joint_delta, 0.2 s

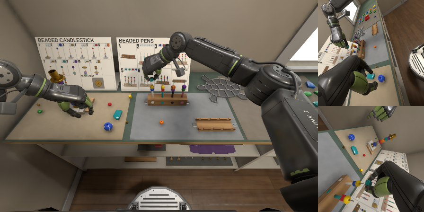R joints 87 16 -82 66 103 -56 -62, 596 37 176, 37 6 -93, -17 99 -1, 3, tips 16 34 125, 16 60 126, 7 44 68, -10 41 61, -22 41 55. L joints 28 61 -7 116 97 -91 -33, 383 280 180, 0 0 -100, -35 94 0, 14, tips 15 -27 124, 15 -67 126, 6 -44 74, -10 -40 66, -22 -39 60. Torso joints 402. Base. Head 0 50. Camera 100 2 565, 64 0 -77, 0 -100 0

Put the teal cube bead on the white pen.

R493500499500497505497497t501508498i501493498m500500499r500500500l500500500 L499500500500499501500499t500501500i500500500m500500500r500500500l500500500
